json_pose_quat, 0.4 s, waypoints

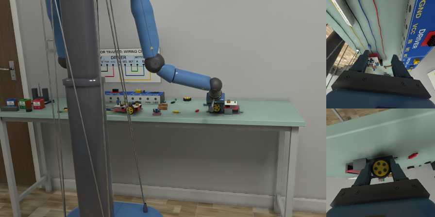R 349 -543 841, 71 0 -70, 1 100 0, 53. L 467 223 954, -8 -45 -89, 93 -35 9, 65. Base. Camera -1343 -645 1270, 94 23 -24, 23 -97 -3
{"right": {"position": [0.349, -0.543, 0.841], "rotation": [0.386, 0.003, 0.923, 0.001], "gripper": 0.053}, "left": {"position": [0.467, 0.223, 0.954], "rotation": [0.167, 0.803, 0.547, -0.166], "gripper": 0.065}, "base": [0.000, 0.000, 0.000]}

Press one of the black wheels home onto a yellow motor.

{"right": {"position": [0.350, -0.544, 0.842], "rotation": [0.386, 0.003, 0.922, 0.000], "gripper": 0.068}, "left": {"position": [0.468, 0.223, 0.954]}}
